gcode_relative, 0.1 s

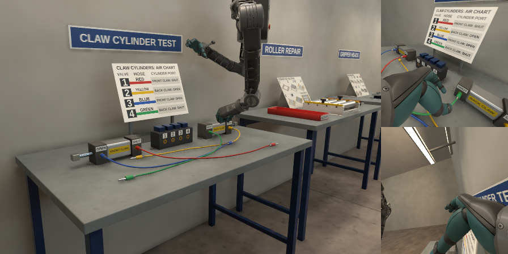R 300 118 497, -34 85 -41, 60 53 60, 96, tips 15 -12 123, 21 106 124, 4 106 125, -13 107 122. L 104 344 125, 22 -64 -74, -94 -34 1, 16, tips 15 -25 124, 15 -69 125, 6 -43 74, -10 -40 66. Base. Camera -112 1824 413, 25 -94 -21, -97 -26 1

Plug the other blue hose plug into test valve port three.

T2 G91 G1 X-4.5 Y4.5 Z2.7 A-0.5 B0.3 C-4.6 S16.0
